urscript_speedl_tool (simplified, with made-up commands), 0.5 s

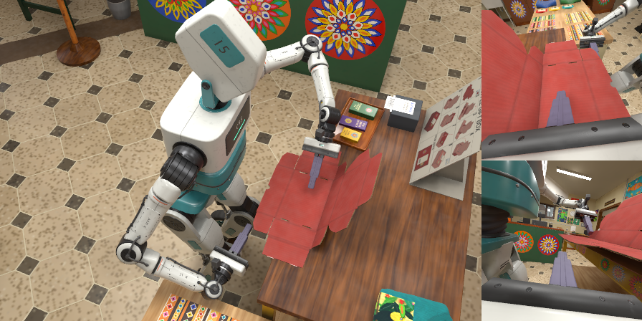R -1 1431 823, 49 -7 87, 87 0 -49, 0. L 231 1351 953, -24 70 -67, -94 0 34, 0. Base. Camera 2233, -2 78 62, 100 2 0

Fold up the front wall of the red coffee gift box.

right: speedl(in_tool([-0.002, 0.047, 0.176, -0.12, 0.03, -0.01]), a=5)
right: rq_move(255)
left: speedl(in_tool([0.000, 0.000, 0.000, 0.00, 0.00, 0.00]), a=5)
left: rq_move(255)
set_base([0.000, 0.000, 0.000])
